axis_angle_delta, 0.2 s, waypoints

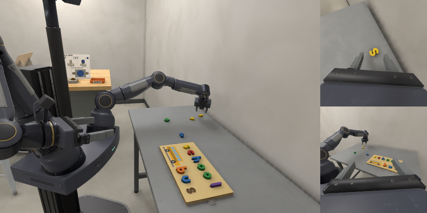R 295 -224 293, 51 84 -17, 86 -52 4, 110. L 606 623 61, 0 56 -83, 100 -1 0, 58. Base. Camera 581 -654 558, -21 91 -36, 97 24 5

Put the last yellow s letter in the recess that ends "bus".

right position: 0.0 0.0 0.0
left position: 0.2 1.3 -1.8
base: 0.0 0.0 0.0
